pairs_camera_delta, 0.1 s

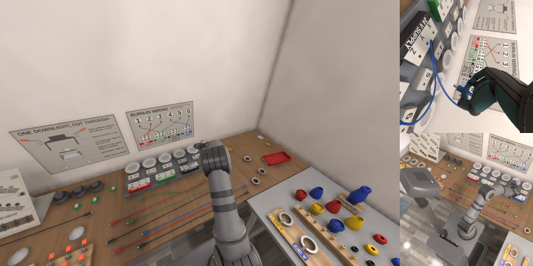R 1 92 907, 6 6 100, -97 -22 7, 0, tips 15 31 90, 16 49 91, 5 38 53. Base. Camera 756, 0 -82 -57

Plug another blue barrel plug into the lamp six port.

position x=+47 y=-27 z=+38 rotation rx=+9.0 ry=-0.4 rz=-6.4 thumb thumb_x=+1 thumb_y=+14 thumb_z=-9 index index_x=+3 index_y=-14 index_z=-9 middle middle_x=+0 middle_y=-1 middle_z=+0 | base forward=+0 left=+0 turn_left=+0.0
